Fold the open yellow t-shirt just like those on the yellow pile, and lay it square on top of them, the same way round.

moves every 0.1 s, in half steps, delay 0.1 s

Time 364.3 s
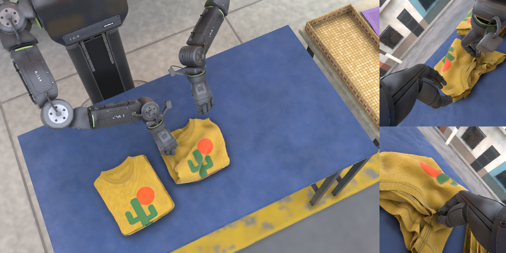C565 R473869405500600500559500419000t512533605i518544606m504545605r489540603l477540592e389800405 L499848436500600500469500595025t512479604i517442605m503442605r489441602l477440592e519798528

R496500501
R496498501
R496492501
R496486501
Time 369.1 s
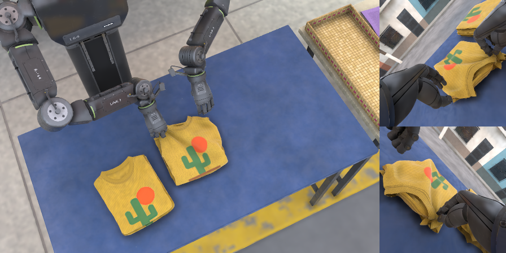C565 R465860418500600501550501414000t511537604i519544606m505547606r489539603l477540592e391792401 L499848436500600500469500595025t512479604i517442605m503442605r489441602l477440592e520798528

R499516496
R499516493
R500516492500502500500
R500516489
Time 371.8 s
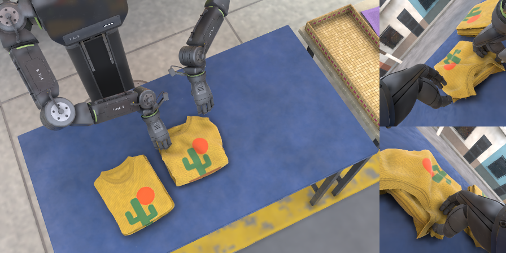C565 R466869413500600501547501412032t514516604i518561604m503560604r489558602l477560592e391797404 L499848436500600500469500595025t512479604i517442605m503442605r489441602l477440592e519798528

R493500507t502532491i500486499m500493499
Rt504542480i499478494m500488496
R494500503t504531484m500490497r500498500l500499500
R496500501t501512495i500490497m500493499r500496500l500497500
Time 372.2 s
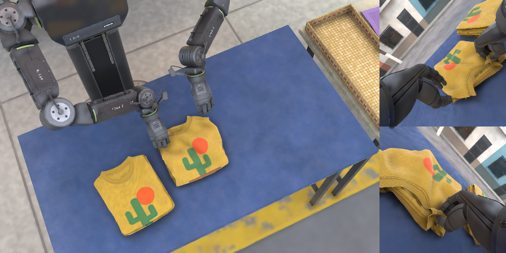C565 R466869414500600501547501412000t515541598i517552603m503555603r489556602l477558592e391797404 L499848436500600500469500595025t512479604i517442605m503442605r489441602l477440592e519798528

Rt501504499i500492498m500496500l500496500
Rt500498502i500495499m500497500r500496500l500496500
Rt499495503i500496499m500498500r500497500l500497500
Rt499493504i500498500l500498500
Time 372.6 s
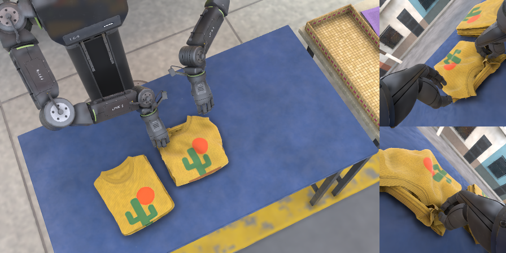C565 R465869415500600501547501412000t514542598i517553604m503553604r489552602l477554592e390797404 L499848436500600500469500595025t512479604i517442605m503442605r489441602l477440592e520798528

Rt499493503i500500501l500498500
R499498501t499493503i500501501m500500501r500499500
R497494503t499494502r500498500e503492497
R497488503l500499500e503488494
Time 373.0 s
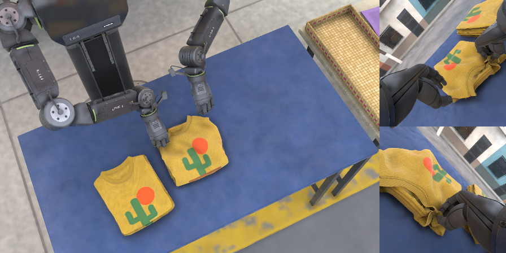C565 R465869414500600501547501412005t513535602i517552605m503552604r489550602l477551592e390797404 L499848436500600500469500595025t512479604i517442605m503442605r489441602l477440592e520798528

R496478504l500499500
R496470504t500498501
R496460504t500498501i500501500
R496456504t500495501i500500501r500502500l500501500
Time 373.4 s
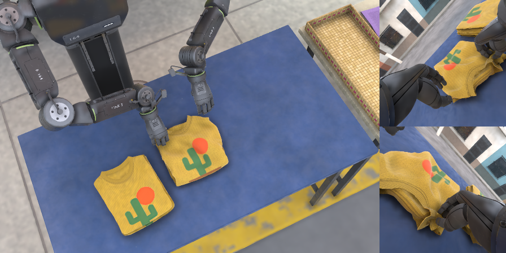C565 R465866415500600501547501412009t512531604i517553605m503553605r489549602l477550592e391795403 L499848436500600500469500595025t512479604i517442605m503442605r489441602l477440592e519798528

R494458506t500490500i500505500m500505500r500509500l500508500e504468484
R496464507e509464486
R496472504t500494500r500507500l500508500e511464489
R496480504e509472492
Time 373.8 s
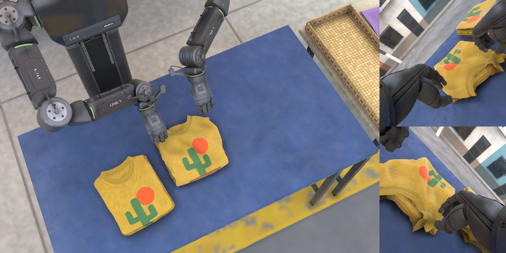C565 R465859416500600501547501412021t512523604i517556605m503556605r489555602l477556592e391790400 L499848436500600500469500595025t512479604i517442605m503442605r489441602l477440592e520798528

R497488503
hold
hold
R497498500
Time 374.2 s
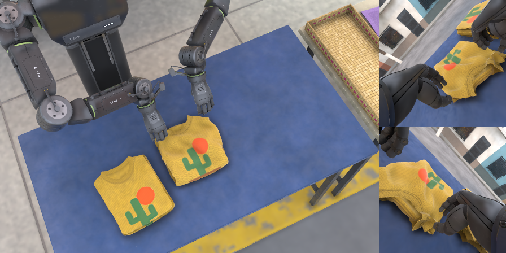C565 R464857416500600501547501412025t512520604i517558605m503558605r489558602l477560592e392787399 L499848436500600500469500595025t512479604i517442605m503442605r489441602l477440592e520798528

hold
Rt500499500i500501500m500502500r500502500l500501500 Lt500501500i500499500m500499500r500499500l500499500
R499498501499498499500t500494500i500507500m500507500r500507500l500507500 L499502501t500507500i500493500m500493500r500493500l500493500
R497500503t500491500i500509500m500510500r500510500l500509500e507488499 L499506501499502499500t500510500i500491500m500491500r500491500l500492500
R497500503497496497500 L500512500496504499500m500492500l500493500
R497502503496496496500 L501516499494504497500i500496500r500496500l500496500
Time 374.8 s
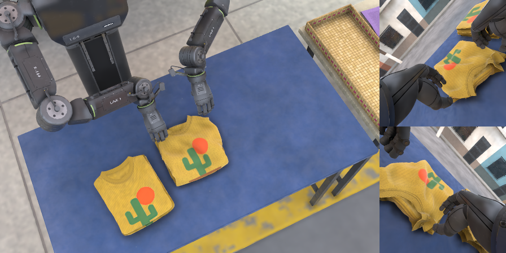C565 R464857416500600500548500412035t512516604i517564605m503564605r489564603l476566592e392786399 L499849436500600500469500595036t512484604i517436605m503436605r489436602l477434592e519798529

R497504506493494496500 L503522497492506497500
R496506507493494496500 L504530496492506497500
R496508507492492494500 L504534496490508499500
R494510506492492494500 L504534496489508497500
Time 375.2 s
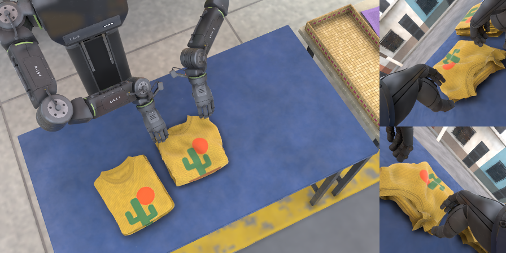C565 R464857417502600497550496414043t512512604i517567605m503568605r489568602l476569592e393786399 L500853435501600496472504596044t512489604i517433605m503432605r489432602l477430592e519799530

R494514506492492494500 L504534496489508497500
R496518504492492494500 L504534496489508497500
R496518504492492494500 L504532496492508497500
R496518504492494494500 L503528497492506497500
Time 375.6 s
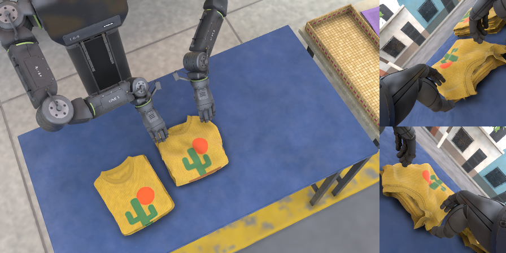C565 R464860417506600492554490416044t512512604i517567605m503568605r489568602l476569592e392787400 L501859434502599490477511597044t512489604i517433605m503432605r489432602l477430592e517801531

R496516504493494496500 L503522497494506497500
R497514503 L501516499494504497500
L500510500
R497504500499500499500
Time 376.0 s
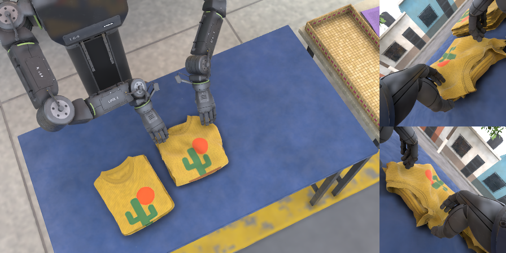C565 R464863418508599488557486419044t512512604i517567605m503568605r489568602l476569592e392790401 L502863433503599486481515597044t512489604i517433605m503432605r489432602l477430592e515802532

R497500500
hold
hold
R499502501 L497500500
R499504501e504498501 L496504499
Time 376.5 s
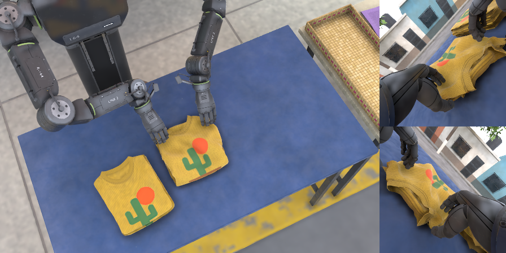C565 R464863418509599488557485419044t512512604i517567605m503568605r489568602l476569592e392790401 L502864433503599485481516597044t512489604i517433605m503432605r489432602l477430592e515803532

R499510501499500499500e506500503 L496508499
R497514500 L494512497
R496518501497500497500 L494516497
R496522501 L494520497
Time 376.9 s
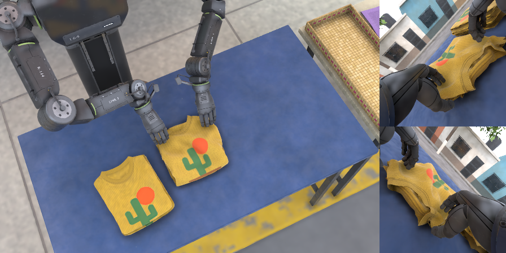C565 R464865417509599487557484419044t512512604i517567605m503568605r489568602l476569592e393790401 L502865433503599485481516597044t512489604i517433605m503432605r489432602l477430592e514804532

R497522503 L496520499
R499520501 L497516500
R499514501 L497512500
R497510500 L497510500
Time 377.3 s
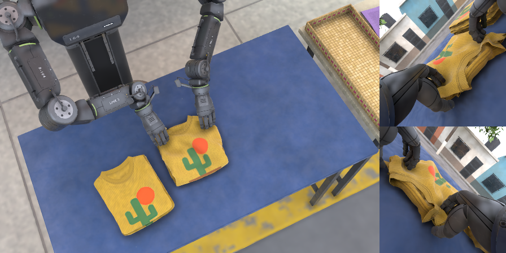C565 R464869418510599486556483419044t512512604i517567605m503568605r489568602l476569592e393793403 L502869432503599485481516597045t512489604i517432605m503432605r489432602l477430592e513806531

R497506500
hold
hold
Rt501499500m501499500
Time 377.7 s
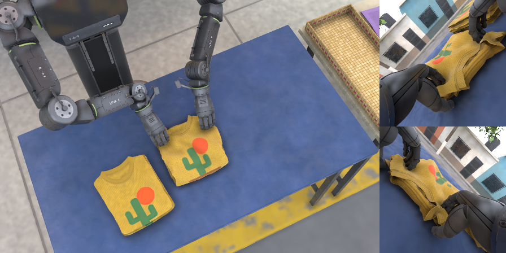C565 R464870418510599487556483419043t512512604i517567605m503568605r489568602l476569592e393794403 L501870432503599485481516597045t512489604i517432605m503432605r489432602l477430592e512807531

Rt501498500
Ri501500501 Lt501500500
Rt501498501
hold
Lm500501500
Ri500501500
Lt501500501i501500500
hold
Rt500504500i499494499m500495500r500495500l500495500 Lt501495500i500505500m500505500r500505500l500504500
R500504497i499495499 L500502497
R501504496t500505500i500495500r500495500l500495500 L501504496497500500500i500505500m500505500r500505500
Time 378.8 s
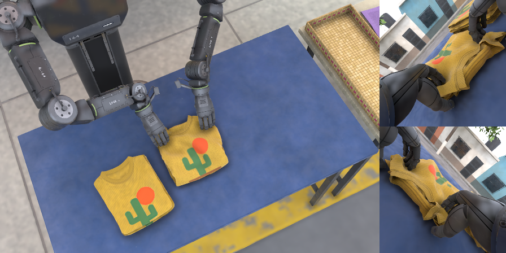C565 R464870418510599487556484419042t512512605i518567606m504567605r489567602l476568592e393793403 L501870432503599485481515597043t512489605i518433605m503433605r489433602l477431592e512807531

R503504492496500499500i500495500m500495500r500494500l500495500 L500502494t500495500i500505500m500505500r500505500l500504500
R503504492m500495500r500494500l500495500 L500502494496500499500i500505500m500505500r500505500
R503506492494500497500i500494500m500495500r500494500l501495500 L501504493496500499500t500495500i500505500m500505500r500505500l500504500
R503506492i500495500m500495500r500494500l501495500e494514506 L501504493496500499500t500495500i500506500m500505500r500505500l500504500
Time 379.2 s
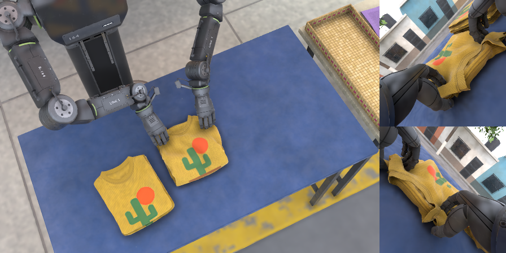C565 R464869417510599486556483419038t512511605i518561605m504561605r489560603l476561592e393793403 L502870431503599484481517597035t512487605i518439605m503440605r489440602l477436592e512807531

R504506490496500496500i500495500m500495500r500494500l500495500e489520506 L501504493494500500500t500494500i500506500m500505500r500505500l500504500
R504506490496500496500i500494500m500495500r500494500l500495500e489520506 L500504492493500499500i500506500m500505500r500505500l500504500
R504506490494500497500i500494500m500494500r500494500l500495500 L500506492493500499500t500492500i500506500m500505500r500505500l500505500
R504508490494500497500t501508500i500494500m500494500r500494499l500495500 L500506492493500499500i500506500m500505500r500505500l500505500
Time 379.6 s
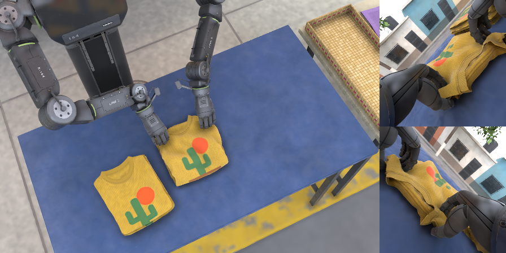C565 R465869416512598485556481420033t512510605i517555606m504556606r489553603l477555592e392795404 L502869430503598481482519596029t512487605i518445606m503446605r489446602l477441592e512808531

R506508489493500496500t501509500i500493500m500494500r500494499l500495500e496516507 L501506493493500499500t501490500i500507500m500506500r500505500l500506500
R504508487493500496500i500493499m500494499r500494500l500495500e490520507 L503508492492500497500t501489499i500507499m500506499r500506500l500506500
R504508487493500496500t501511499i500493499m500494499r500495500l500495500e487524510 L503508489492498497500t501488499i500507499m500506499r500506500l500506500
R503510489493500496500t501512499i500493499m500494499r500495500l500495500e490522510 L503508489493498499500t501488499i500507499m500506500r500506500l500506500
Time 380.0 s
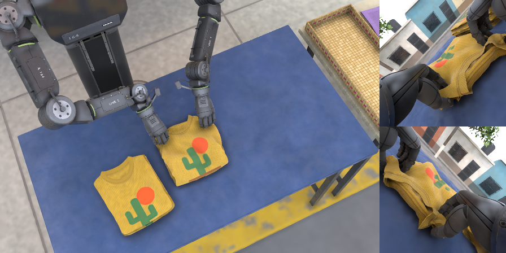C565 R466869415513598482556478420027t511509605i518548606m504550606r489546602l477549592e391797404 L502869430504597478482523596020t512484606i518453606m503452605r489452602l477448592e510809531

Rt501513499m500495500r500494500l500495500 Lr500506500l500506500
Ri500495499m500495500l500495500 Lt501491499i500505499m500505500r500506500l500506500
Rt501511500i500495499m500495500l501495500 Lt500491500i500504499m500506500r500505499l500506500
Rt501511500m500494500 Lt500491499l500505499
